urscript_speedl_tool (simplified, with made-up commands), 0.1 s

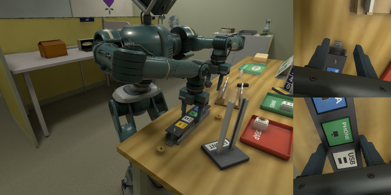R 190 393 600, 0 100 0, 75 0 -66, 59. L 329 320 759, 0 100 0, 75 0 -66, 44. Base. Camera 1266, 0 45 89, 100 0 0

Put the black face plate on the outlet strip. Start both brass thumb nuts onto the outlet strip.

right: speedl(in_tool([0.000, 0.000, 0.000, -0.02, -0.02, 0.01]), a=5)
right: rq_move(82)
left: speedl(in_tool([0.000, 0.000, 0.000, 0.00, 0.00, 0.00]), a=5)
left: rq_move(152)
set_base([0.000, 0.000, 0.00])
